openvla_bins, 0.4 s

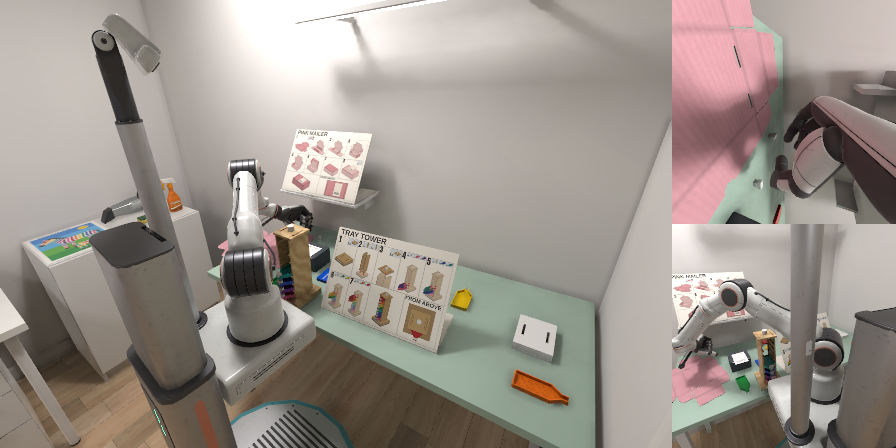R -128 46 1582, 75 65 8, 26 -41 87, 15, tips 24 41 155, 24 93 157, 9 62 105, -14 57 94, -31 55 85. Base. Camera 1561, -5 -91 -42

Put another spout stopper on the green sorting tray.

165 123 155 127 123 125 28 128 128 128 128 128 128 128 128 128 128 128 128 128 128 128 128 128 128
